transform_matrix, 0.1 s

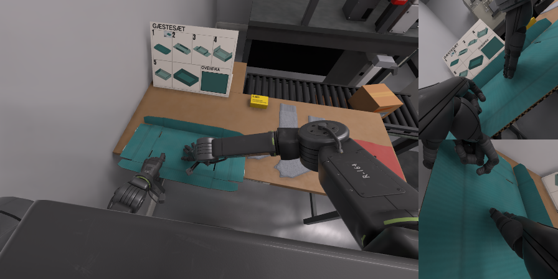R 382 96 815, -17 -18 -97, 66 71 -25, 33, tips 46 87 63, 15 127 72, 0 138 71, -24 113 76, -33 102 73. L 344 228 838, 34 -2 -94, -94 4 -34, 30, tips 13 -10 91, 13 -68 91, 5 -37 63, -9 -33 56, -18 -33 50. Base. Head 8 59. Camera 117 11 1474, 51 7 -86, 14 -99 0
right matrix: -0.734 0.658 -0.169 0.382 0.679 0.711 -0.184 0.096 -0.001 -0.250 -0.968 0.815; gripper: 0.033; thumb: 0.046 0.087 0.063; index: 0.015 0.127 0.072; middle: 0.000 0.138 0.071; ring: -0.024 0.113 0.076; little: -0.033 0.102 0.073
left matrix: -0.041 -0.941 0.336 0.344 -0.999 0.038 -0.015 0.228 0.001 -0.336 -0.942 0.838; gripper: 0.030; thumb: 0.013 -0.010 0.091; index: 0.013 -0.068 0.091; middle: 0.005 -0.037 0.063; ring: -0.009 -0.033 0.056; little: -0.018 -0.033 0.050
base: 0.000 0.000 0.000
head: 0.145 1.027

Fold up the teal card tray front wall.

right matrix: -0.745 0.633 -0.209 0.376 0.667 0.709 -0.229 0.093 0.003 -0.310 -0.951 0.806; gripper: 0.018; index: 0.021 0.124 0.077; middle: 0.004 0.129 0.086; ring: -0.024 0.111 0.075; little: -0.033 0.103 0.072
left matrix: -0.039 -0.944 0.329 0.350 -0.999 0.036 -0.014 0.227 0.002 -0.329 -0.944 0.841; gripper: 0.015; thumb: 0.014 -0.014 0.088; ring: -0.009 -0.033 0.055; little: -0.018 -0.033 0.051
